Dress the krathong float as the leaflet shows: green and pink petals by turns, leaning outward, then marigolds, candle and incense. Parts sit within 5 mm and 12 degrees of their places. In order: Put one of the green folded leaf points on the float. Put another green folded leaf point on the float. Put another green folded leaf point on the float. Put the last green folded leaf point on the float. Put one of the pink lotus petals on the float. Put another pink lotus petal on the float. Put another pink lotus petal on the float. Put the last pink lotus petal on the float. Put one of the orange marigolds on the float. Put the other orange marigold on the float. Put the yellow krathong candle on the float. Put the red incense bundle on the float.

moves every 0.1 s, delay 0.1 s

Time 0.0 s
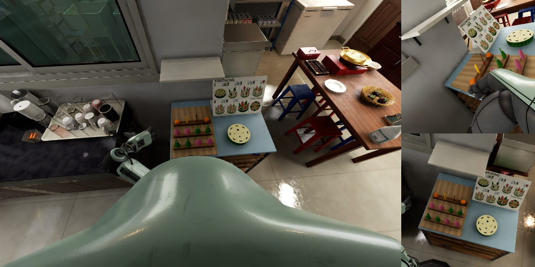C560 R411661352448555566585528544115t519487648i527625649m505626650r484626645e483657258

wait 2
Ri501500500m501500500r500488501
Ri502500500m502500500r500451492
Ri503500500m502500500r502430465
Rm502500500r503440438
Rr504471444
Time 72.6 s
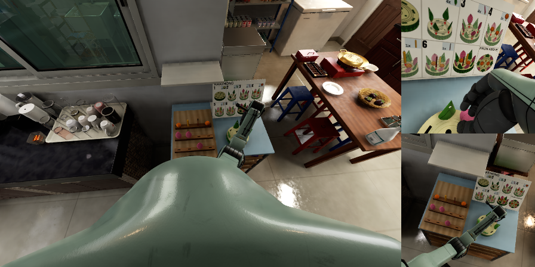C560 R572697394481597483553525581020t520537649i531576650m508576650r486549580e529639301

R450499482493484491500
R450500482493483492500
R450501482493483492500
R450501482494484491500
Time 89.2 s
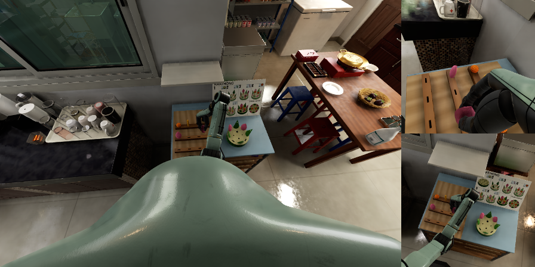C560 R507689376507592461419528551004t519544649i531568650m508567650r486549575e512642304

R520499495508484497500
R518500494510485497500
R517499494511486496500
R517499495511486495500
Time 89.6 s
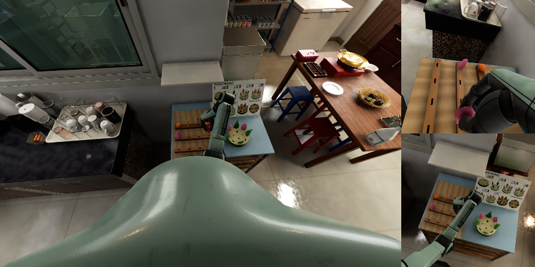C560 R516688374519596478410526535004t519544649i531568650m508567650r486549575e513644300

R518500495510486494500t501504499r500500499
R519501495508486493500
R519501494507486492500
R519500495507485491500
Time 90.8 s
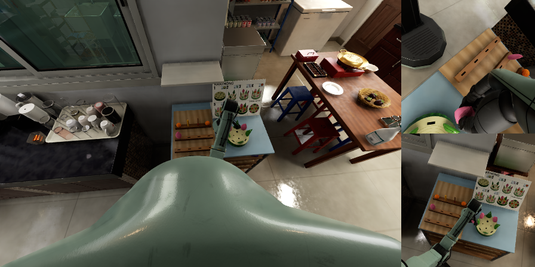C560 R545690370552582523420557479004t520544649i531568650m508567650r486549574e513649290

R521508496493485491500
R520509496492486493500
R519510497490486495500
R518513498489486497500
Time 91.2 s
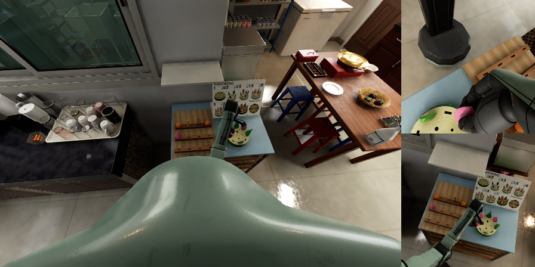C560 R554694368555579526434560455004t520544649i531568650m508567650r486549574e514648292

R515516499487487499500
R512518500486490502500
R509518501485494505500
R505514501485497506500
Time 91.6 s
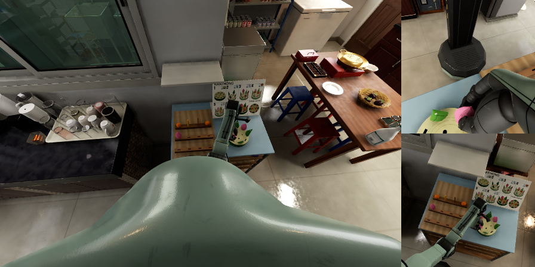C560 R560702368549586516441546433004t520544649i531568650m508567650r486549574e518642302

R502508502487499506500
R501505502490500506500
R501504501493500504500
R500502500496500502500
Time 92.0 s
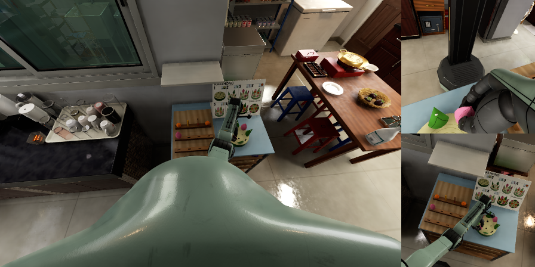C560 R560706368542591502439530426004t520544649i531568650m508567650r486549574e523632313

hold
hold
hold
R500504500
R500507500t501508498i499496499m500496499
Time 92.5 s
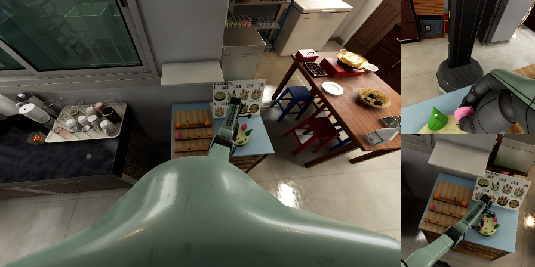C560 R560706368542591501439529426004t520544649i531568650m508567650r486549574e523631314

Rt502513496i499494498m499494498r500500498
Rt502517495i498492497m499492497r500501497
Rr500501497
Rr500501497
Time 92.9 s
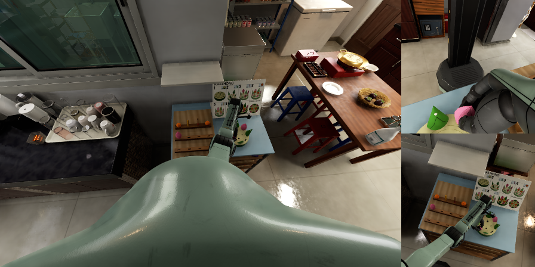C560 R560707368542591501439529426002t520546649i531567650m508567650r486550572e523631314

Rr500501497
R499502499501500500500r500501497
R497504499
R497505499
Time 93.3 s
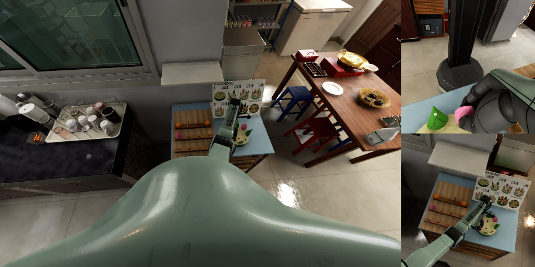C560 R560708367542591502439529426002t520546649i531567650m508567650r486551568e523632313

R499505500
R500506500
R500506500
R500505500
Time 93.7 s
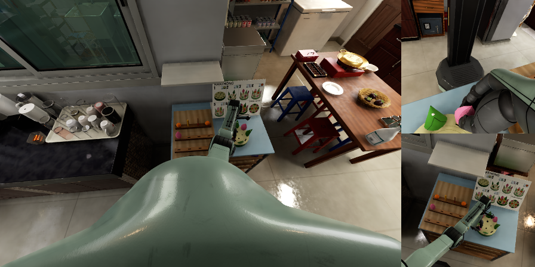C560 R559711367542591502439529426002t520546649i531567650m508567650r486551568e523632314

R500505500
R500505500
R500506500
R500505500
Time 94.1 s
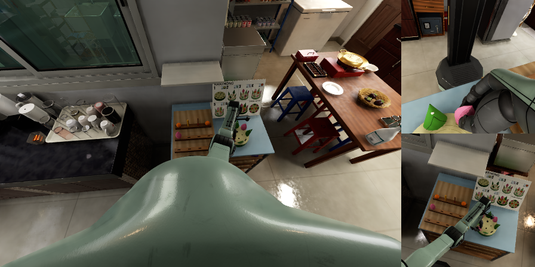C560 R559713367542591502439529426002t520546649i531567650m508567650r486551568e523631315

R500505500
R500505500
R500504500
Rt501515494
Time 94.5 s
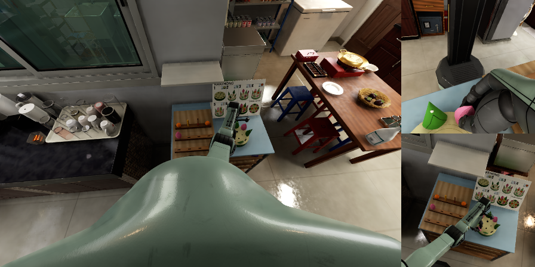C560 R559715368542591502439530426002t520546649i530567650m508567650r486551568e524630316

hold
hold
R500502500t500508498i499496499m500496498
Rt500501500i500499500m500499500
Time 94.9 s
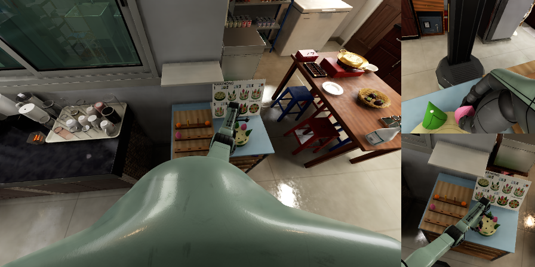C560 R559715368542591502439530426002t520545648i530567650m508566650r486551568e524630316

Rt500500501i500501500m500501500
Rt500500499i500501500
Rt500500499i500502500m500502500
Rm500502500
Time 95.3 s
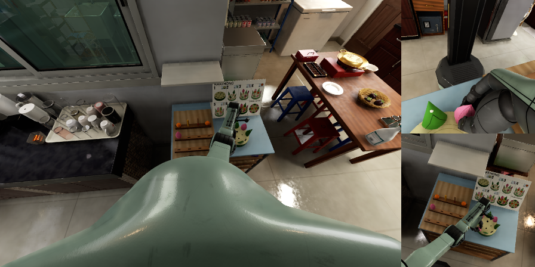C560 R559716367542591502439529426006t520543649i531569650m508568650r486551568e524630316

Rt500496500i500505500m500505500
Rt500493500i500507500m500507500r500498505
Rt500494500i500505500m500505500r500497508
Rt500497500i500502500r500497508
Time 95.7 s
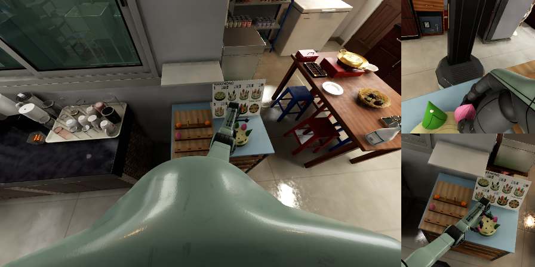C560 R559716368542591502439529426018t520538649i531575650m508575650r486549572e524630316

Rr500499507
hold
R499497499
R498491498501500500500r500500501
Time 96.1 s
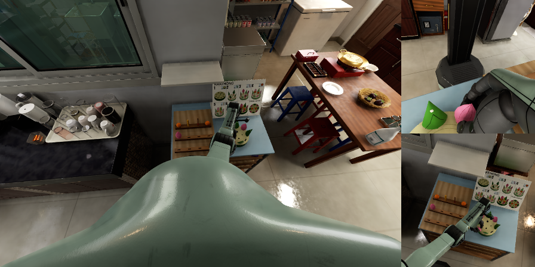C560 R559715367542591502439529426019t520537649i531575650m508575650r486548579e523630315

R497487497503500499500
R497487495506500497500r500500501
R497487495507500496500
R497487495508500495500
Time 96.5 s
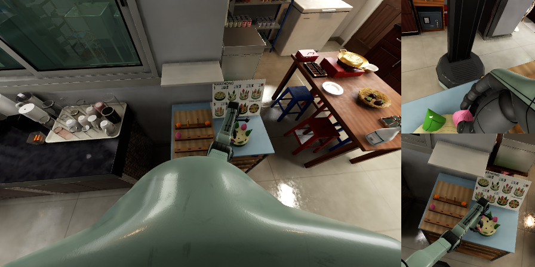C560 R558709366544589509440537429019t520537649i531575650m508575650r486548580e520639306

R496487495511500494500
R494487494512500494500
R488485496512502495500
R481485498512506497500
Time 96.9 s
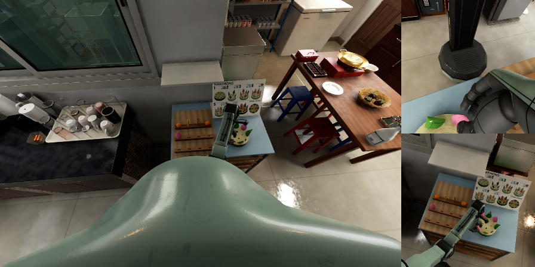C560 R555703365551582524443553438019t520537649i531575650m508575650r486548580e514648293

R476488501510510500500
R474492503508513503500t500499500i500501500m500501500
R474494505507515506500
R476496505506516507500
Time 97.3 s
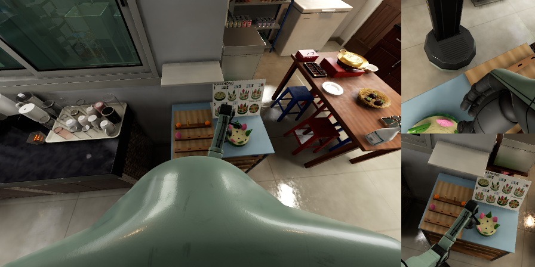C560 R545698365553581525431558457020t520537649i531576650m508575650r486548580e510651288

R477496506504516508500
R477497506502516509500
R477498506501516510500
R478498506500516510500
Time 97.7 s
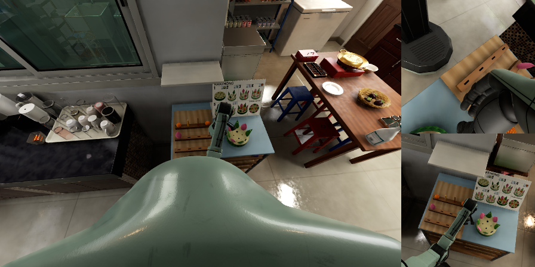C560 R534697367548587515416550479021t520536649i531576650m508576650r486548580e510650289

R478498507498515510500
R478499507496515510500
R479499507495515509500
R481499507494515508500
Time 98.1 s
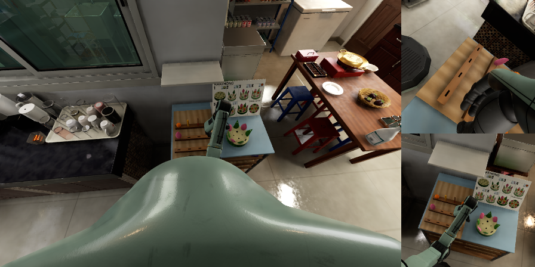C560 R524697370537593500407537498021t520536649i531576650m508576650r486548580e511648294

R481500507492515507500
R482499507491514506500
R482500506490514505500
R482500506489514505500
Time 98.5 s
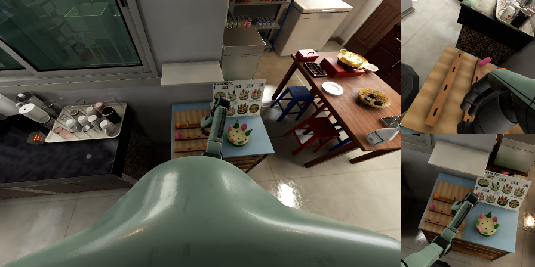C560 R515697372527594479406530514021t520536649i531576650m508576650r486548580e511644301

R482500507490514504500
R481500507492515502500
R479500506495517501500
R477500506498518501500
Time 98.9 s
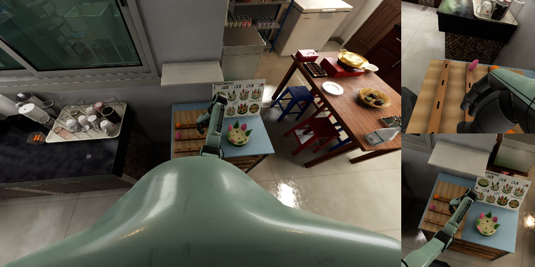C560 R506697374516591462410530532021t520536649i531576650m508576650r486548580e510640306

R477500505500518501500
R477500505501518500500
R477500505501518500500
R477500506500518501500
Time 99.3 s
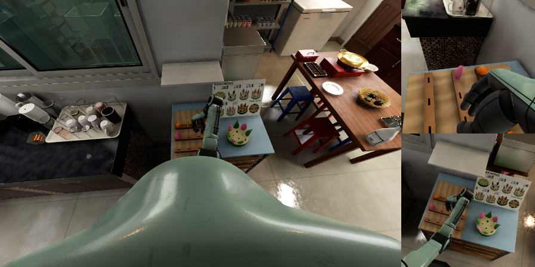C560 R495697376505591459422530556021t520536649i531576650m508576650r486548580e507644302

R477500505500518501500
R477500505501518500500
R477501504501519500500
R476501504500518500500
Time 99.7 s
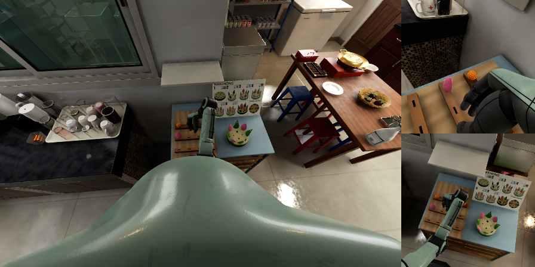C560 R484697379493591459441529576021t520536649i531576650m508576650r486548580e503647296

R477501504500518500500
R477501505501518500500
R477502504501518501500
R476502504500519500500
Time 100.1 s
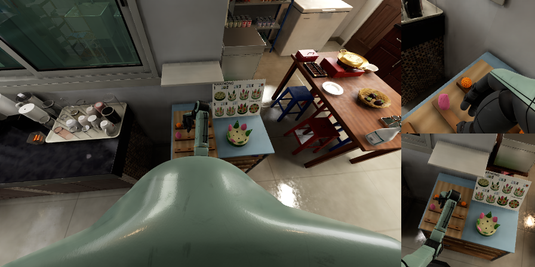C560 R473697381482591463464529589021t520536649i531576650m508576650r486548580e499650291

R475504503500518500500
R473505503501517500500
R474508502501513500500
R477511501500509500500
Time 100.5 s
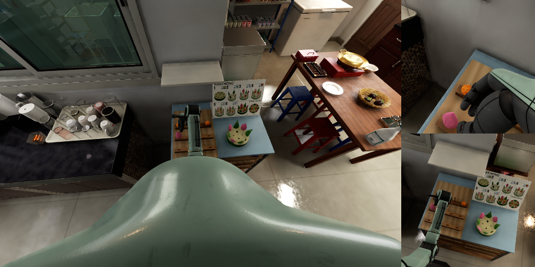C560 R462700382473591469487529595021t520536649i531576650m508576650r486548580e495651287

R486512500500505501500
R494510499
R499506498
hold
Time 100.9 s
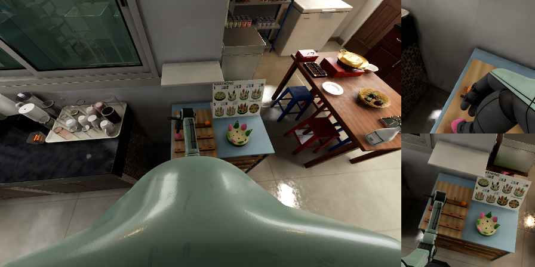C560 R458704382471591470491529595021t520536649i531576650m508576650r486548580e494652286

hold
hold
R500505499500500499500
R500511498
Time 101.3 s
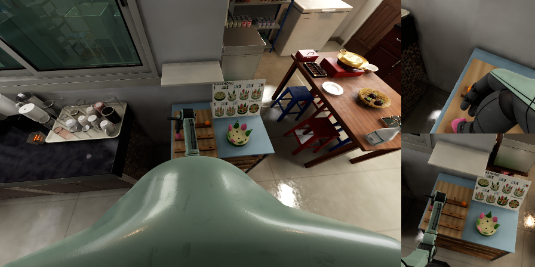C560 R458705382472591470492529595021t520536649i531576650m508576650r486548580e494652285

R500518496
R501522494
R501520494
R501516495t500502500i500498500m500497500
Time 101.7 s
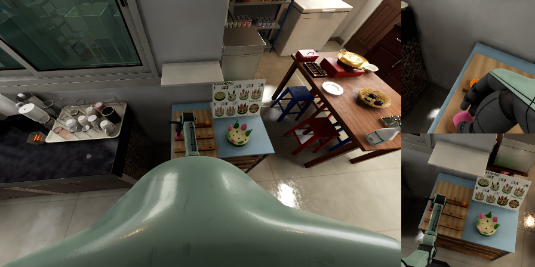C560 R458713379472591469491529595021t520536649i531576650m508576650r486548580e494653283

R500511497t500505500i500495500m500494500
R500507498i500495500
R500503499t500504500i500494500m500494500
Rt500504500i500494500m500494500
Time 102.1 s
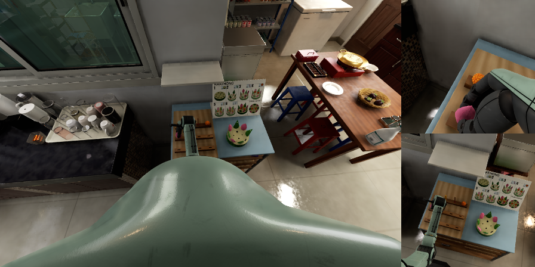C560 R458717379472591470491529595010t520541649i531571650m508570650r486548580e494653282

Rt500504500i500494500m500494500
Rt499504500i500494500m500494499
Rt500502499i500499499m500498498
Rt500503499i500499499m500498498r500500498
